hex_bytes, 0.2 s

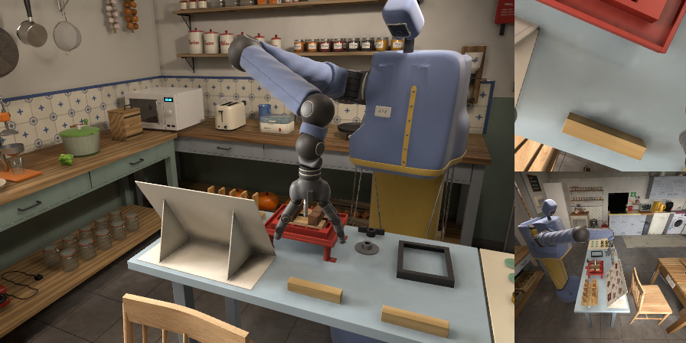R 136 536 979, 1 100 1, 99 -1 -11, 152, tips 0 -92 177, 15 91 178, -15 91 178. Base. Camera 1520, -1 33 94, 100 3 0

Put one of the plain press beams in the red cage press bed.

6258809408078189F5000800800800800800800800800800800800800
